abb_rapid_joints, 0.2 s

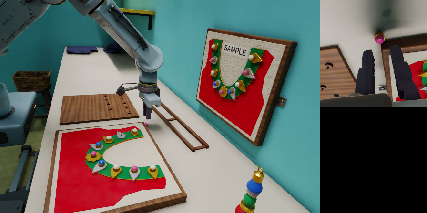R joints 36 47 29 94 -44 54 -11, 589 -167 53, 1 0 -100, 4 -100 0, 20. Torso joints 480. Base. Camera 370 -805 385, 36 84 -41, 93 -36 8
MoveAbsJ [36.4,47.1,29.4,94.1,-43.8,54.2,-11.0], vmax, fine, tool0;
g_MoveTo 20.3;
Set_torso [479.9];
Set_base [0.0,0.0,0.0];

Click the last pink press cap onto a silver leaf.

MoveAbsJ [36.1,47.9,29.0,94.3,-43.9,53.1,-10.3], vmax, fine, tool0;
Set_base [0.1,-0.1,0.0];
